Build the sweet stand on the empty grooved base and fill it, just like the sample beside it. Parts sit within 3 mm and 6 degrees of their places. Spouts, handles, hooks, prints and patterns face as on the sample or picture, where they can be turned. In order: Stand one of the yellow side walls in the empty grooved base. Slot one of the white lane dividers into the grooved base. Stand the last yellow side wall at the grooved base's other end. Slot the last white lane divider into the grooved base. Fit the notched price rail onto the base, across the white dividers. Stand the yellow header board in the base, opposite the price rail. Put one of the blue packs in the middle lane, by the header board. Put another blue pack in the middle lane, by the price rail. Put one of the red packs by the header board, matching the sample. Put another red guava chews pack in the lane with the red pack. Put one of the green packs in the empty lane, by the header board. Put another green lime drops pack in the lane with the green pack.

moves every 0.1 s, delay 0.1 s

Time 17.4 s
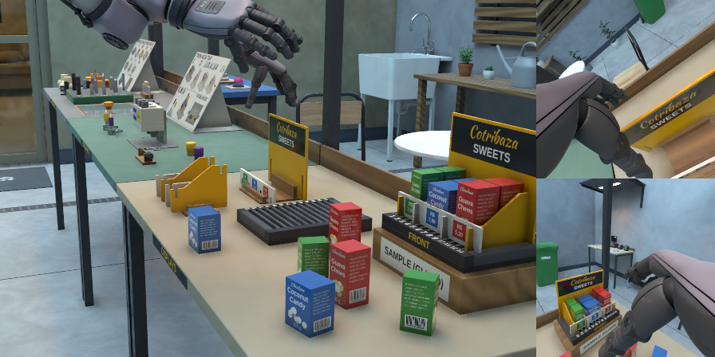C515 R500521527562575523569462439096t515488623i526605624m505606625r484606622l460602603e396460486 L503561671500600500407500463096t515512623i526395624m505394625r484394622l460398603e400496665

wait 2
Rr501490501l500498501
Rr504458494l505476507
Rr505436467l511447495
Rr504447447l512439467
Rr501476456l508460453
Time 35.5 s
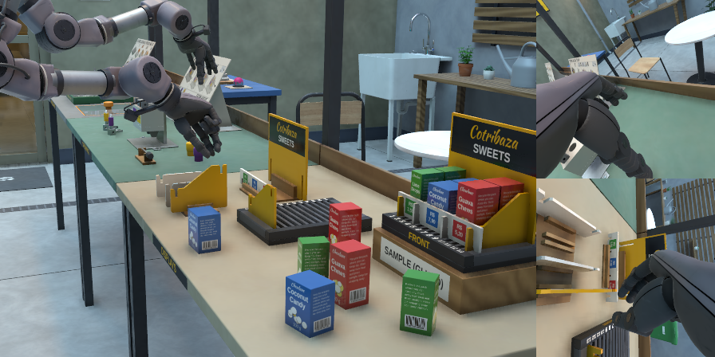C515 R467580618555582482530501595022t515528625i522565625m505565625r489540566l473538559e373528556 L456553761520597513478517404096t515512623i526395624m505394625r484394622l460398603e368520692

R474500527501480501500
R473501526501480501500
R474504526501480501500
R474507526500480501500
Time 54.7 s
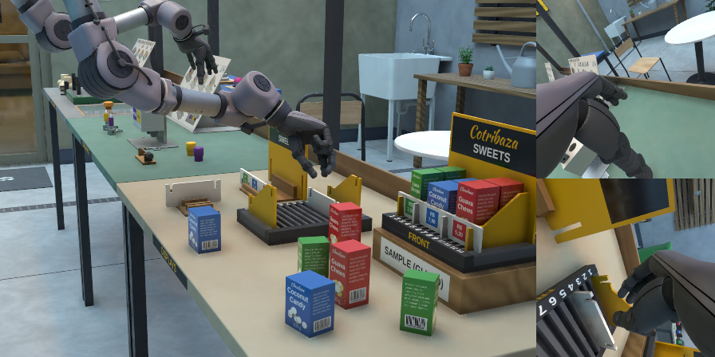C515 R527589608536582455578500563021t514529624i522565626m505565625r489540562l473538557e424533577 L456553761520597513478517404096t515512623i526395624m505394625r484394622l460398603e368520692

R459502507500480501500r500500503
R458502508500480501500
R459502508500481500500
R457502508500480500500
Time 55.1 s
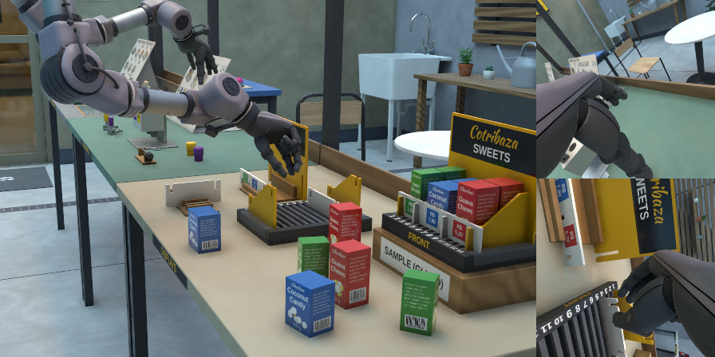C515 R510589612547582467557500582022t514528624i522565626m505565625r489540566l473537559e411534565 L456553761520597513478517404096t515512623i526395624m505394625r484394622l460398603e368520692

R458502507500480500500
R459501507500481501500
R458501507501480501500
R459502507501480501500
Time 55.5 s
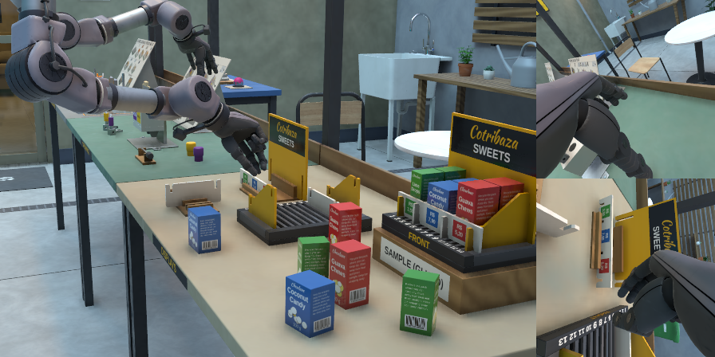C515 R492590616554582481532501595022t514528624i522565626m505565625r489540566l473537559e398532556 L456553761520597513478517404096t515512623i526395624m505394625r484394622l460398603e368520692

R460502507500480500500
R459502508500480500500
R459502507500480501500
R459502507500480501500
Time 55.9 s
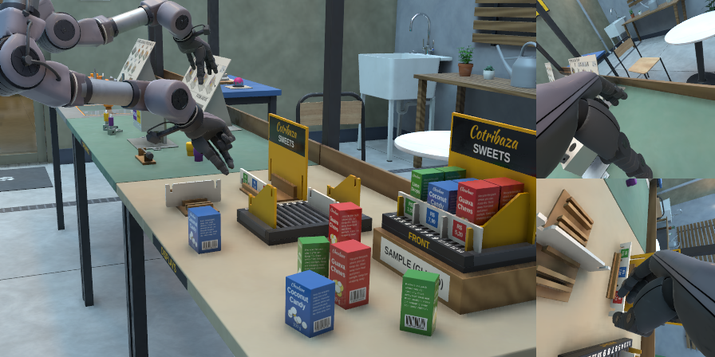C515 R475590620558582498504500600022t514528624i522565626m505565625r489540566l473537559e388529550 L456553761519597513478517404096t515512623i526395624m505394625r484394622l460398603e368520692

R460502507501480501500
R460502508501481501500
R463503507500481501500
R469505507500483501500
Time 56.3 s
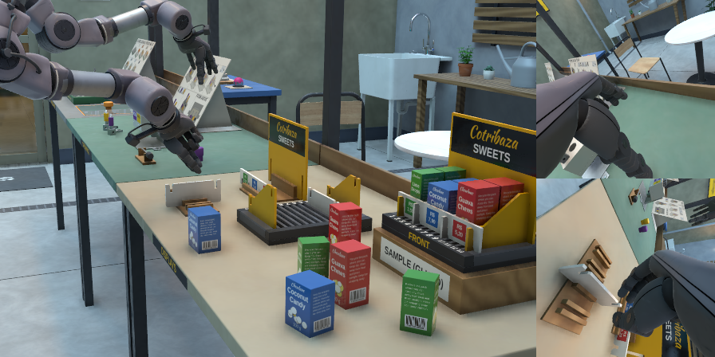C515 R458591624556582514476500597022t514528624i522565626m505565625r489540566l473537559e381525545 L456553761520597513478517404096t515512623i526395624m505394625r484394622l460398603e368520692

R484510506500489500500
R498514506500495500500
R503511504500498501500
hold
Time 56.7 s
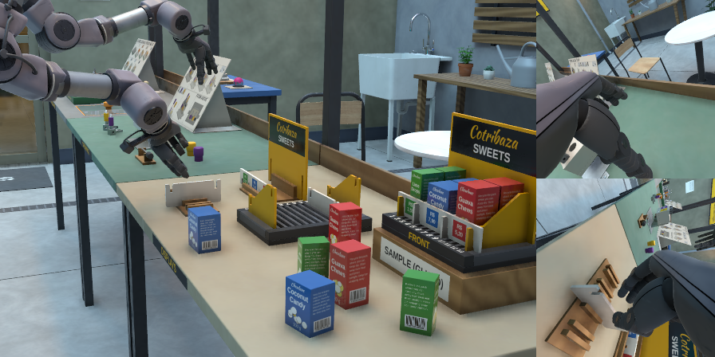C515 R452595627554582521463500593022t514528624i522565626m505565625r489540566l473537559e379525546 L456553761520597513478517404096t515512623i526395624m505394625r484394622l460398603e368520692

hold
R500500500
Rt501501500i500498500m500499500
R503504501t501502500
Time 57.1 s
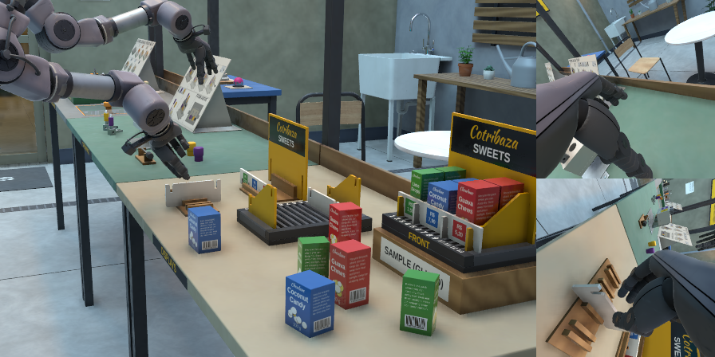C515 R452595627553582521462500593022t514528624i522565626m505565625r489540566l473537559e380525546 L456553761520597513478517404096t515512623i526395624m505394625r484394622l460398603e368520692

R506508502t501507499i500496499m500497499r500500499
R509513504t500501500i500498500m500499500r500499500
R510516504i500499500
R509515504t501509498i500495499m500495499r500500499l500501499
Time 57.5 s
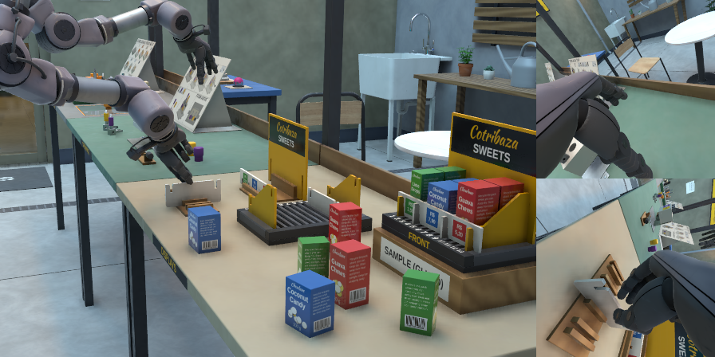C515 R455599628553582521462500593016t515532624i522562625m505563625r489540566l473537559e383527548 L456553761520597513478517404096t515512623i526395624m505394625r484394622l460398603e368520692

R507511502t500499500i500499500m500499500r500501500l500500501
R504507501t500502500i500498500m500499500l500500501
Rt499496502i500502501r500500501l500500501
Rt500498500
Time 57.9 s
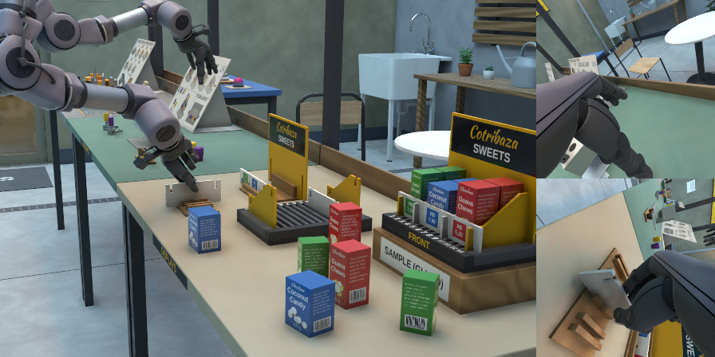C515 R458603629553582521462500593012t515534624i522560625m505561625r489540566l473537560e386529551 L456553761520597513478517404096t515512623i526395624m505394625r484394622l460398603e368520692

Rt500499500i500499500
Rt500504500i500495500m500496501
Ri499494499m500496500
Rt500504500i499494500m500495500
Rt500505500i499494500m500494500
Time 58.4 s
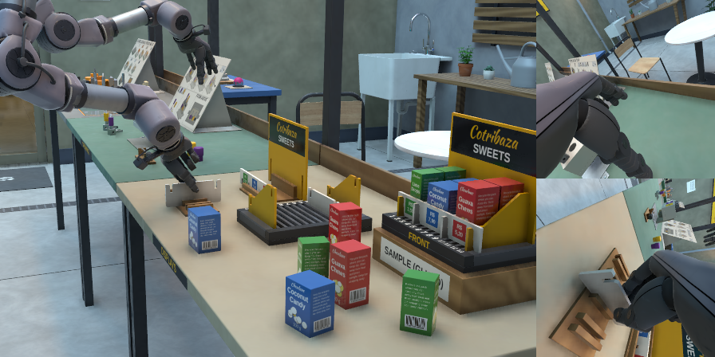C515 R458603629553582521462500593008t515535625i521557626m505559626r489540566l473538560e386529551 L456553761520597513478517404096t515512623i526395624m505394625r484394622l460398603e368520692

Rt500505500m500495500
R501500500t500500499i500500499m500495500
Rt501509497i499493498m500497498r500500499l500500499
Rt502519492i499488495m500493495r500500497l500500497
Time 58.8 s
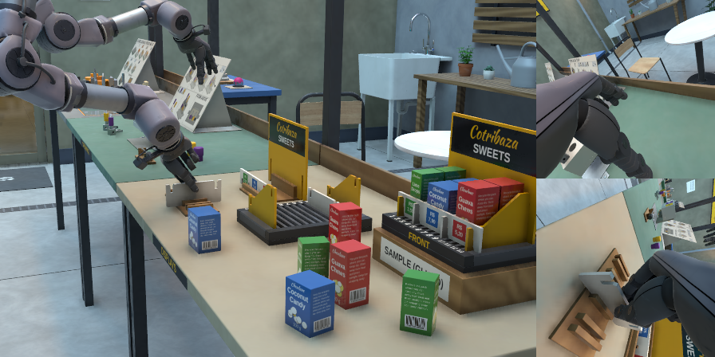C515 R458603629553582521462500593003t515537625i521554626m505554626r489540566l473538560e386529551 L456553761520597513478517404096t515512623i526395624m505394625r484394622l460398603e368520692

Rt503529487i499483493m500489493
R500499500r500500497
R500493500r500500497l500500498
R500486499t504527488i499483493l500500498
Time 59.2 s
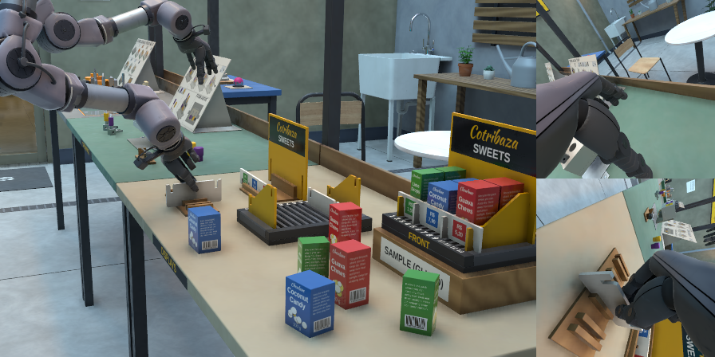C515 R458603629553582521462500593000t515539624i521553626m505553624r489540563l473538557e386529551 L456553761520597513478517404096t515512623i526395624m505394625r484394622l460398603e368520692

R503480498500502500500r500500497l500500498
R507479495500506500500r500500497l500500498
R513484491500510499500
R519493488500514499500i499483492r500501497l500501498
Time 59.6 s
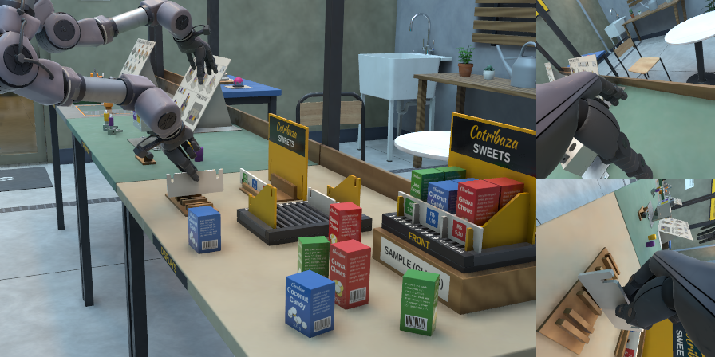C515 R459596628553582519466500594000t515539624i521553626m505553625r489540560l473538555e385527548 L456553761520597513478517404096t515512623i526395624m505394625r484394622l460398603e368520692

R522498486500517500500
R524499485500519500500
R525499483500520499500r500501499l500501498
R526498483500520499500
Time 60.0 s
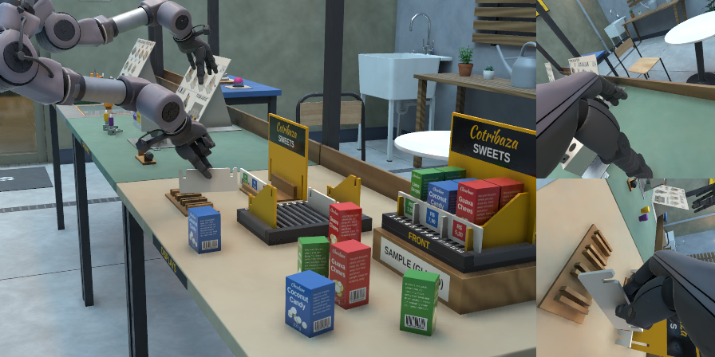C515 R468594622556582507488500599000t515539624i521553626m505553625r488541557l473539553e386527547 L456553761520597513478517404096t515512623i526395624m505394625r484394622l460398603e368520692

R525498484500520499500
R526498484500520499500
R526499484500520499500
R527499483499520500500
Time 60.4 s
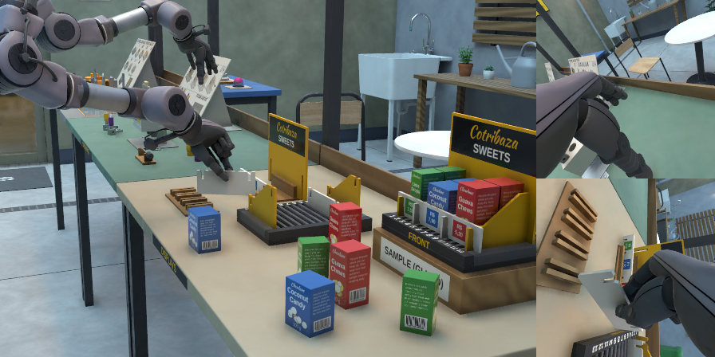C515 R478593614556582491517499599000t515539624i521553626m505553625r488542556l472539551e388528548 L456553761520597513478517404096t515512623i526395624m505394625r484394622l460398603e368520692

R527499484499520500500
R526499484500520499500
R526499483500520499500
R526498483500519499500
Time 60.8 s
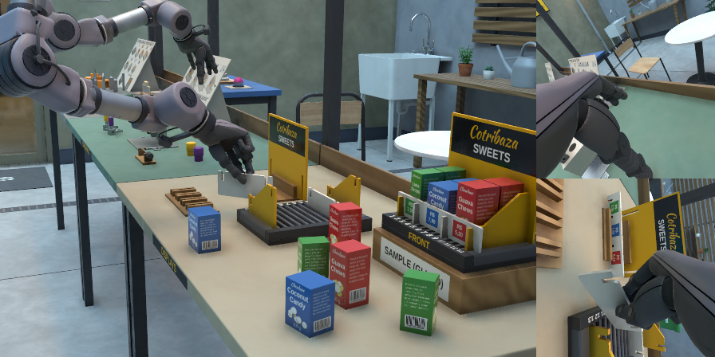C515 R489593607551582475544500590000t515539624i521553626m505553625r488542556l472539551e394529550 L456553761520597513478517404096t515512623i526395624m505394625r484394622l460398603e368520692

R527498484499519499500
R527499484499520500500
R526498484500520500500
R526498483500519499500
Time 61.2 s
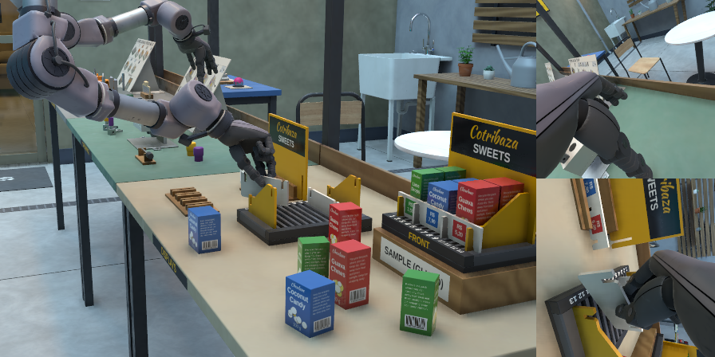C515 R500592599542582462567500574000t515539624i521553626m505553625r488542556l472539551e402530553 L456553761520597513478517404096t515512623i526395624m505394625r484394622l460398603e368520692

R525499484500518499500
R523500486500516500500
R516505491499511500500
R509511495499506500500t505527488r500501499l500501500
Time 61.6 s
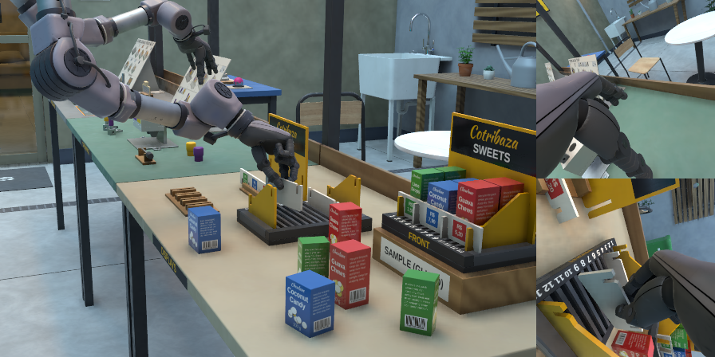C515 R510592592531582453584499554000t515539624i521553626m505553625r488542556l472539551e410531557 L456553761520597513478517404096t515512623i526395624m505394625r484394622l460398603e368520692

R502511498500503500500
hold
hold
hold
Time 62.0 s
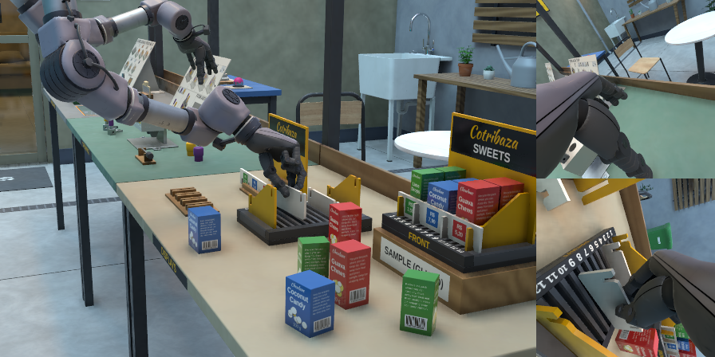C515 R512595590528582450587499549000t515539624i521553626m505553625r488543555l472540551e412532560 L456553761520597513478517404096t515512623i526395624m505394625r484394622l460398603e368520692

R500502502501501500500
R501504503502503500500
R501506503502503499500
R501508502501502499500
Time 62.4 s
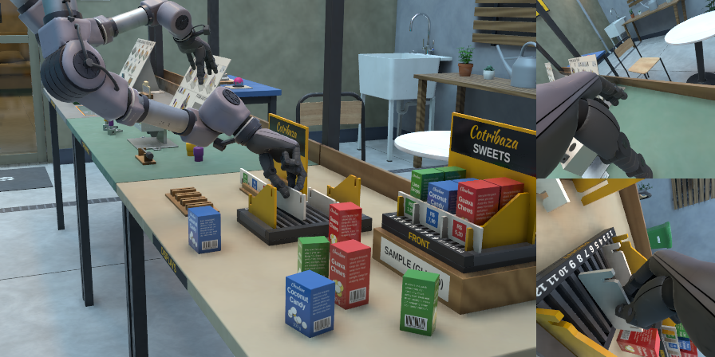C515 R512596591527583451588499547000t515539624i521553626m505553625r488543555l472540551e412532561 L456553761520597513478517404096t515512623i526395624m505394625r484394622l460398603e368520692

R500509501
R500510500
R500510500
R500508500
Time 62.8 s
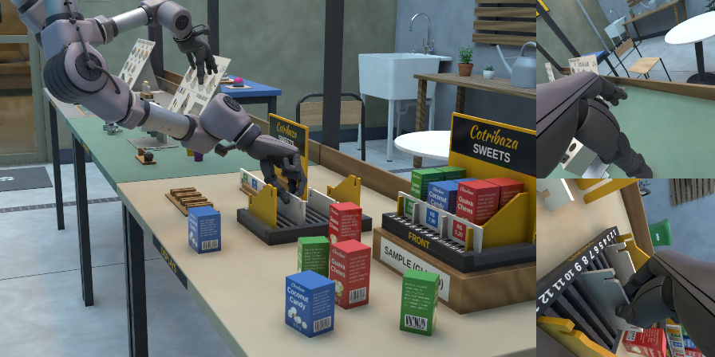C515 R513600591527583451589498545000t515539624i521553626m505553625r488543555l472540551e412533564 L456553761520597513478517404096t515512623i526395624m505394625r484394622l460398603e368520692

R500505500
hold
hold
hold
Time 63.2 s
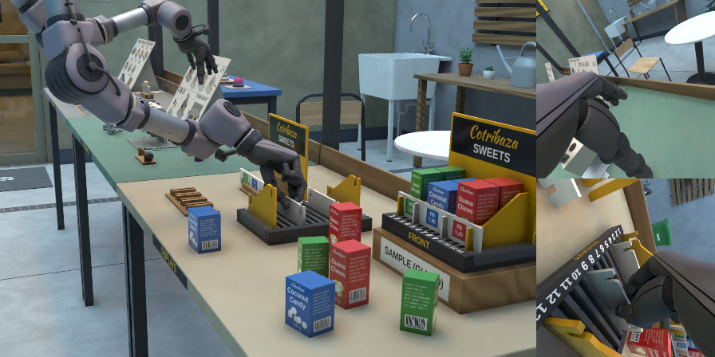C515 R513602591527583451589497545000t515539624i521553626m505553625r488543555l472540551e413533565 L456553761520597513478517404096t515512623i526395624m505394625r484394622l460398603e368520692

R500500499t503514495i499491496m500495497
Rt500499500i500499500m500499500
Ri500501500m500501500
R500500500
Rt500500499i500501500m500501500
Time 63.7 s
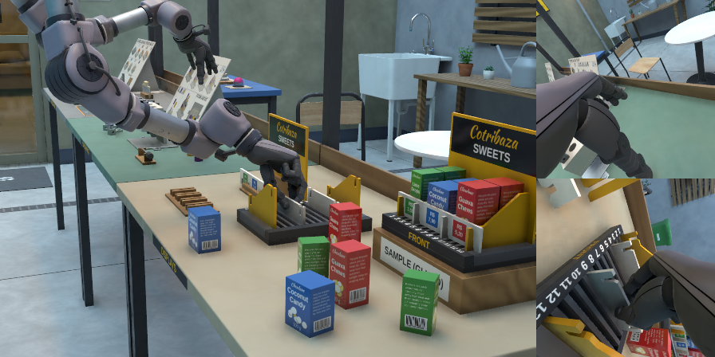C515 R513602591527583451589497545003t515537624i521555626m505554625r488543555l472540551e413533565 L456553761520597513478517404096t515512623i526395624m505394625r484394622l460398603e368520692

R500499501t500499500m500501500
R498493504t500495500i500505500m500505500r500500501
R496487508t500492500i501509499m500508500r500498505l500499504
R494481513502501501500t500494500i501508499r500497506l501497505
R493478518504501502500t500500501i500501499m500501500r500497507l501498506
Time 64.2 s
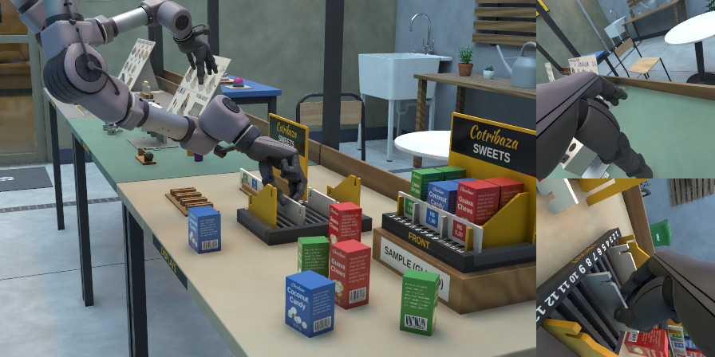C515 R512599592527583451589497545011t515533624i521559626m505559625r488542557l472540552e412533565 L456553761520597513478517404096t515512623i526395624m505394625r484394622l460398603e368520692

R492481524509501504500t500499500i500501500m500501500r500499506l500499504
R491487529513501506500t500498500i500503500m500503500l500500503
R491493534515501507500l500500502
R491497535516501508500r500500501
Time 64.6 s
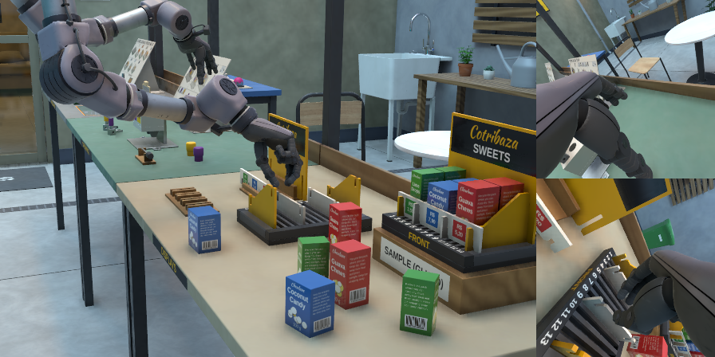C515 R508592602522590461590497544018t515530624i522563625m505563625r489540565l473538558e410534565 L456553761520597513478517404096t515512623i526395624m505394625r484394622l460398603e368520692

R491499536516501508500r500500501
R491500535516501508500
R491500535516501508500
R491500535516502508500
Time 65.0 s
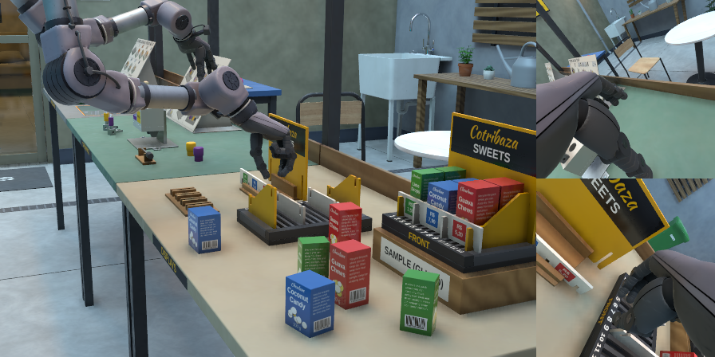C515 R504592618511598482591497542023t515528624i522566625m505565625r489540566l473538559e410535570 L456553761520597513478517404096t515512623i526395624m505394625r484394622l460398603e368520692

R491500534516502509500
R491500535516501509500
R492500535516501508500
R491502534516501508500
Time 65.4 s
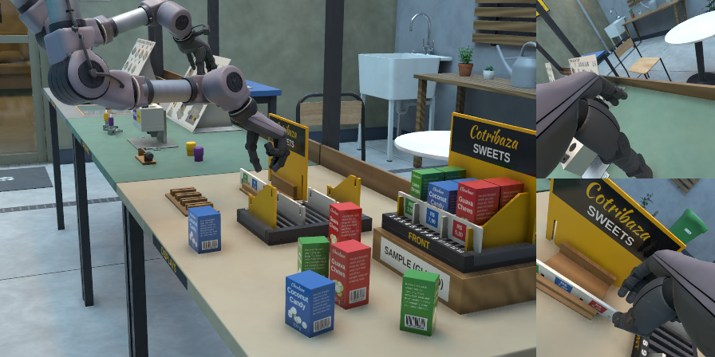C515 R500592634499600506592499539023t515528624i522566625m505565625r489540566l473538559e411536576 L456553761520597513478517404096t515512623i526395624m505394625r484394622l460398603e368520692

R491504532515501507500
R493508526512501506500
R494511519507501504500
R497512510
